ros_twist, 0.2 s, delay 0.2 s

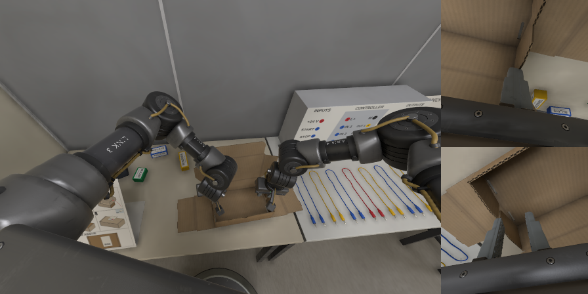R 488 -83 887, 16 9 -98, -17 98 6, 32. L 467 144 869, 42 18 -89, -39 92 0, 0. Base. Camera 125 19 1545, 65 16 -74, 23 -97 0

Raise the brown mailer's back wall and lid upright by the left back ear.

right_twist: {linear: {x: 0.053, y: 0.007, z: -0.189}, angular: {x: -0.03, y: -0.02, z: 0.11}}
right_gripper: {position: 0.032}
left_twist: {linear: {x: 0.000, y: 0.000, z: 0.000}, angular: {x: 0.00, y: 0.00, z: 0.00}}
left_gripper: {position: 0.000}
cmd_vel: {linear: {x: 0.000, y: 0.000}, angular: {z: 0.00}}
